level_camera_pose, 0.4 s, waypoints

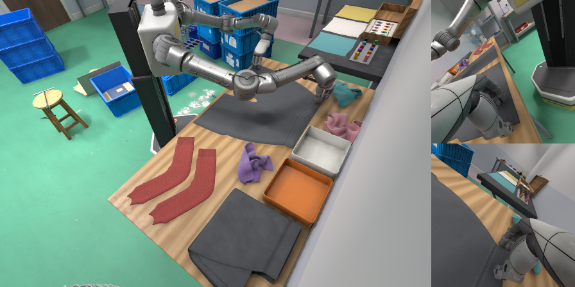R 488 784 904, 0 100 0, 67 0 75, 43, tips 14 21 134, 25 80 135, 6 80 135, -11 81 131. L 208 784 1254, 0 100 0, 49 0 87, 43, tips 14 -21 134, 25 -80 135, 6 -80 135, -11 -81 131. Base. Camera 1601, -5 78 63, 100 7 0
R622696476500600500567500575043t500500500i500500500m500500500r500500500 L552696564500600500549500587043t500500500i500500500m500500500r500500500 B500500500

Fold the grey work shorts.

R621697475500600500567500575000t504537489i498478495m500487497r500491500 L552697562500600500549500587000t504461489i499524495m500514498r500509500
